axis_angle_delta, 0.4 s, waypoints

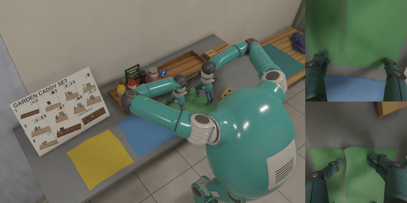R 368 -93 838, -2 1 -100, -100 -3 2, 63, tips 0 -41 146, 12 39 147, -12 39 147. L 379 93 841, 1 0 -100, -100 -2 -1, 126, tips 0 75 145, 12 -74 146, -12 -74 147. Base. Camera -395 795 2074, 55 -38 -74, -57 -82 0

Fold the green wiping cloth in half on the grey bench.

right position: -0.5 -0.1 0.0; gripper: 6.3; thumb: 0.0 0.0 0.0; index: 0.0 0.0 0.0; middle: 0.0 0.1 0.0
left position: 0.0 0.0 0.0; thumb: 0.0 0.0 0.0; index: 0.0 0.0 0.0; middle: 0.0 0.0 0.0
base: 0.0 0.0 0.0
